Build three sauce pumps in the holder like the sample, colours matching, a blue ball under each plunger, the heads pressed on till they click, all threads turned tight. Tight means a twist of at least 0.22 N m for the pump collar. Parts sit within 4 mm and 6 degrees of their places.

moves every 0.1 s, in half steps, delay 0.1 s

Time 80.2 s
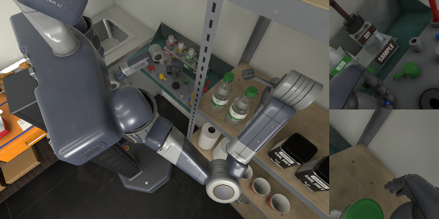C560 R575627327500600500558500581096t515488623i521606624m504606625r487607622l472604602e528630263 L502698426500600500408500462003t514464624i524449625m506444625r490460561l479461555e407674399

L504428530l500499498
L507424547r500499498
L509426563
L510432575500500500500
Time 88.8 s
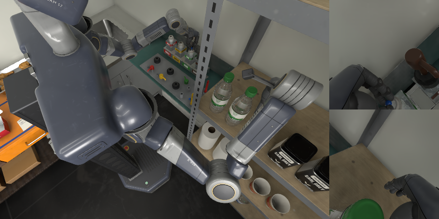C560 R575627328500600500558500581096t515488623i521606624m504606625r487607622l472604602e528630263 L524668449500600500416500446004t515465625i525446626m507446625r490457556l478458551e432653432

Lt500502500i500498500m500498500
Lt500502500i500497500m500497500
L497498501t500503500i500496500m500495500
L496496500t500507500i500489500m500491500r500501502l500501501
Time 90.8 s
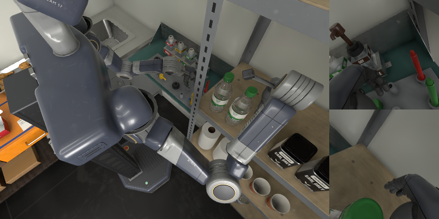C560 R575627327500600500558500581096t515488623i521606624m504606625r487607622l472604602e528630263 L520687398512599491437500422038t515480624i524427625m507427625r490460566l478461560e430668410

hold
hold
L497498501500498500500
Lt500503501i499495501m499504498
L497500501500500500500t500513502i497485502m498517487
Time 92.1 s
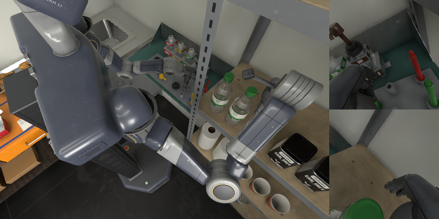C560 R575627327500600500558500581096t515488623i521606624m504606625r487607622l472604602e528630263 L520687398512599490438500422072t515512623i515394623m506456574r490460566l478461560e430668410

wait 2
L497500497t500488501i500514502
L497502492t500483501i500518502
L495502491498498499500t500485501i500516501
L495502491t500487500i500512500
L495502491t500486500i500512500
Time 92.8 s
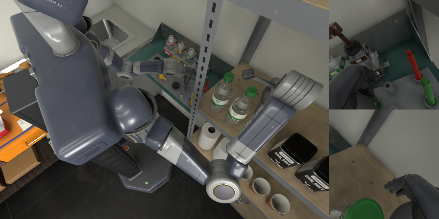C560 R575627327500600500558500581096t515488623i521606624m504606625r487607622l472604602e528630263 L520687396512599490438500421047t515496624i515412625m506456574r490460566l478461560e430668409

L495504491501498498500t500486500i500512500
L495502491t500488500i500512500
L496502489t500491500i500512500
L497504488498498499500t500492500i500505500
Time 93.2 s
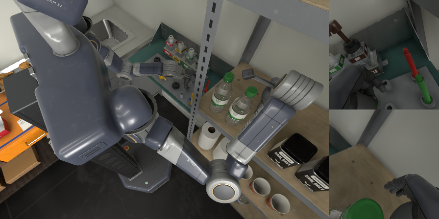C560 R575627327500600500558500581096t515488623i521606624m504606625r487607622l472604602e528630263 L520688394513599490439500421024t515480624i515426625m506457574r490460566l478461560e430668408

L497506483498496499500t500498500i500505500
L496506480499494497500t501497500
L496506480i500504499
L496506480498496499500t501493498i501508498m500500498r500500498l501500498
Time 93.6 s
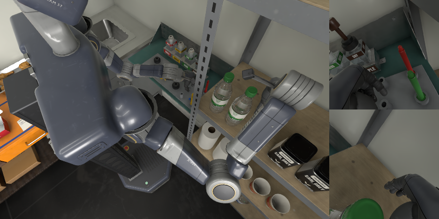C560 R575627327500600500558500581096t515488623i521606624m504606625r487607622l472604602e528630263 L519690390515598490441500419016t515475624i515432626m506457574r490460566l478461560e430669406

L496506480498496499500t500499500i500502500m501500500r500500501l501500500
L496506480499496497500t500496499i500504499m500500499r500500499l500500499
L493506481499496497500t499502501i499496501m500500501r500500501l500500501
L494506484
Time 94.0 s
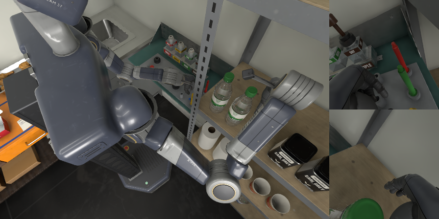C560 R575627327500600500558500581096t515488623i521606624m504606625r487607622l472604602e528630263 L519691386516598489444500417010t515472624i516437624m506457573r490460565l479461559e431669405

L496504489498498499500
L497502492
L497502492500498500500
L495502491
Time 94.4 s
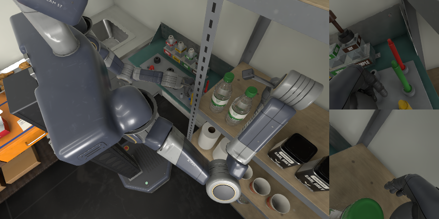C560 R575627327500600500558500581096t515488623i521606624m504606625r487607622l472604602e528630263 L519692383517598489445500416013t515473624i515433625m506457574r490460566l479461560e431669404

L495502491
L498502490499498497500
L497502492
hold
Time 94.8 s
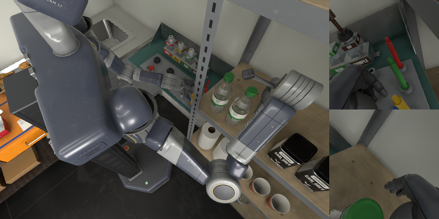C560 R575627327500600500558500581096t515488623i521606624m504606625r487607622l472604602e528630263 L519693381518598489446500416014t515473624i515433625m506457574r490460566l479461560e432669403

L496500498
hold
hold
L497508501
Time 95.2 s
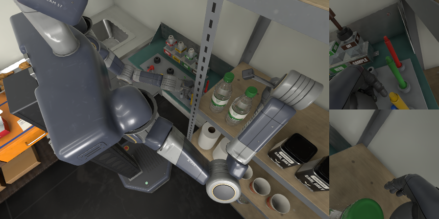C560 R575627327500600500558500581096t515488623i521606624m504606625r487607622l472604602e528630263 L519693381518598489446500416014t515473624i515433625m506457574r490460566l479461560e431669403

L497518501
L497526501
L498530499
L496528498
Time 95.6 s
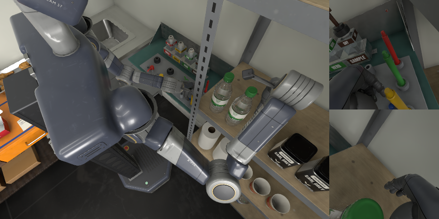C560 R575627327500600500558500581096t515488623i521606624m504606625r487607622l472604602e528630263 L519699381517598489446500416014t515473624i515433625m506457574r490460566l479461560e429670402

L498520499
L497512501
hold
hold
